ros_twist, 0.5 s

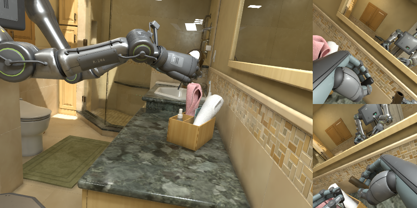R 844 88 384, 16 88 -44, 98 -18 -1, 12, tips 18 40 148, 29 70 149, 8 70 149, -12 51 66, -26 50 60. L 833 194 380, 68 -63 -38, -67 -74 3, 14, tips 18 -39 148, 28 -71 149, 7 -71 149, -12 -51 67, -26 -49 61. Camera 831 -727 453, -11 97 -23, 99 13 10

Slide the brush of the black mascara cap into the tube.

right_twist: {linear: {x: 0.000, y: -0.001, z: 0.000}, angular: {x: 0.00, y: 0.00, z: 0.00}}
right_gripper: {position: 0.000}
right_thumb: {thumb_x: 0.000, thumb_y: 0.000, thumb_z: 0.000}
right_index: {index_x: 0.000, index_y: 0.000, index_z: 0.000}
right_middle: {middle_x: 0.000, middle_y: 0.000, middle_z: 0.000}
right_ring: {ring_x: 0.000, ring_y: 0.000, ring_z: 0.000}
right_little: {little_x: 0.000, little_y: 0.000, little_z: 0.000}
left_twist: {linear: {x: 0.023, y: -0.049, z: 0.171}, angular: {x: -0.78, y: -0.29, z: 0.11}}
left_gripper: {position: 0.000}
left_thumb: {thumb_x: 0.000, thumb_y: 0.000, thumb_z: 0.000}
left_index: {index_x: 0.000, index_y: 0.000, index_z: 0.000}
left_middle: {middle_x: 0.000, middle_y: 0.000, middle_z: 0.000}
left_ring: {ring_x: 0.000, ring_y: 0.000, ring_z: 0.000}
left_little: {little_x: 0.000, little_y: 0.000, little_z: 0.000}
